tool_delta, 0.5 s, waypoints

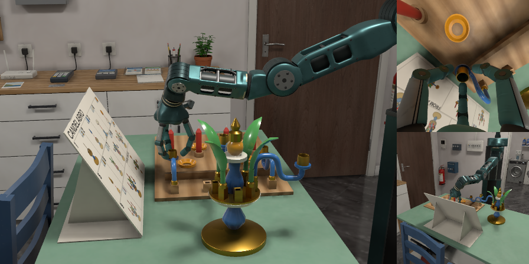R -80 479 1230, 0 100 1, 42 0 -91, 43, tips 0 -29 153, 26 15 152, -26 15 152. Base. Camera 571, 0 32 95, 100 1 0

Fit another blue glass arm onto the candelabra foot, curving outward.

R500500501499499500491t500505500i497498500m504498500
